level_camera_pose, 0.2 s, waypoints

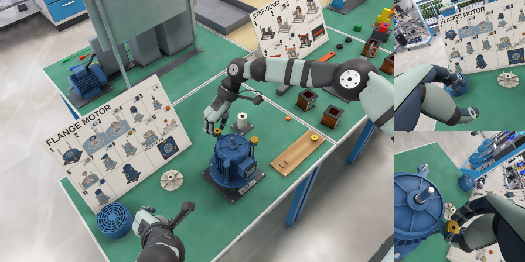R -4 712 590, 0 100 1, -81 1 -58, 19, tips 12 25 104, 20 56 105, 5 56 105, -9 34 54. L -155 673 293, 21 86 47, 91 0 -41, 38, tips 13 -14 104, 20 -65 106, 5 -65 106, -8 -34 56. Base. Camera 902, -7 77 64, 100 10 0
R499678397500600501419501442019t500500500i500500500m500500500r500500500 L461668323521586547591500459038t500500500i500500500m500500500r500500500 B500500500

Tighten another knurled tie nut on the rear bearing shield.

R499678397499600501401499488004t502512497i499493498m500492497r500500497 L462668323521586546591500459038t499501500i499499500 B500499500
